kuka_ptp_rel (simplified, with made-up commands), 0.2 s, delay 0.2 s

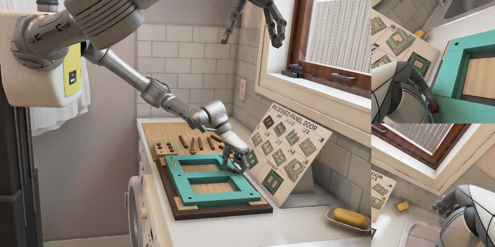R joints 79 74 -38 94 -104 96 -141, 626 -317 528, 0 0 -100, 99 -11 0, 104, tips 9 -10 133, 25 112 135, 7 113 135, -11 113 131. L joints 48 24 -62 86 33 -56 33, 687 -10 46, 0 0 -100, -80 60 0, 11, tips 17 -32 121, 19 -69 122, 7 -49 68, -11 -47 60. Torso joints 914. Base. Camera 423 -1147 560, 7 96 -28, 100 -6 5

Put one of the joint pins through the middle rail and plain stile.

R: PTP_REL {A1 0.00, A2 0.05, A3 0.03, A4 0.09, A5 0.03, A6 0.02, A7 0.05}
L: PTP_REL {A1 0.67, A2 0.64, A3 0.59, A4 1.92, A5 0.61, A6 -1.78, A7 0.41}
L: GRIP(12.3)
